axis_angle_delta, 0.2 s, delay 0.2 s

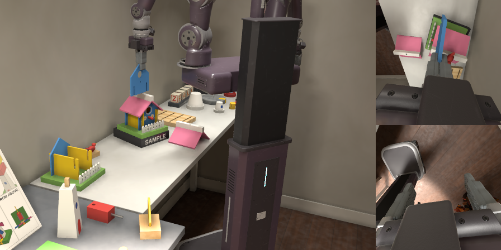R 191 -436 295, 1 -1 -100, 0 -100 1, 94. L 267 315 346, 0 -1 -100, 91 42 0, 5. Base. Camera -1333 1048 734, 80 -49 -34, -51 -86 4

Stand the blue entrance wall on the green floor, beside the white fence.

right position: 0.0 0.0 0.0; rotation: -0.87 0.49 0.01 0.1
left position: -5.8 8.9 -1.0; rotation: 0.02 0.00 -1.00 31.9; gripper: 0.0
base: 0.0 0.0 0.0
